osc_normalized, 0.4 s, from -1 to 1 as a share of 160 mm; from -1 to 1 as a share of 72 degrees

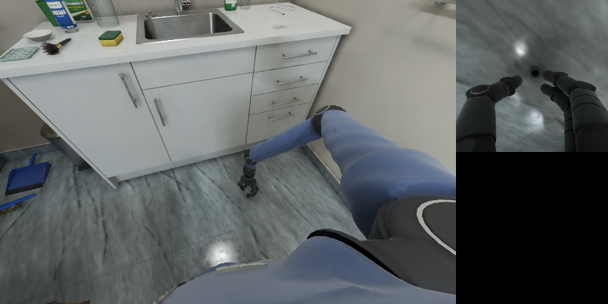R 641 -331 75, -3 -3 -100, -71 -71 4, 36, tips 0 -30 177, 15 29 178, -15 29 178. Base. Head -18 50. Camera 129 -28 1189, 61 -19 -77, -30 -95 0

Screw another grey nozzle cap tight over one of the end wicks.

[-0.018, -0.048, -0.089, -0.003, 0.005, 0.004, 0.52, 0.000, 0.000, 0.000, 0.000, 0.000, 0.000, 0.000, 0.000, 0.000, 0.000, 0.000, 0.000, 0.000, 0.000]
